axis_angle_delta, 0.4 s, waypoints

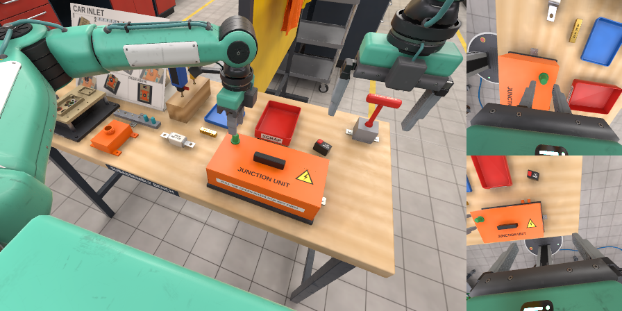R 491 -100 289, 0 0 -100, 0 -100 0, 110. L 541 159 146, 0 1 -100, 100 -7 0, 34. Base. Camera 129 25 545, 60 21 -77, 32 -95 0

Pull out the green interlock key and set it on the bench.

right position: 0.0 0.0 0.0
left position: -0.1 -0.1 -4.1
base: 0.0 0.0 0.0
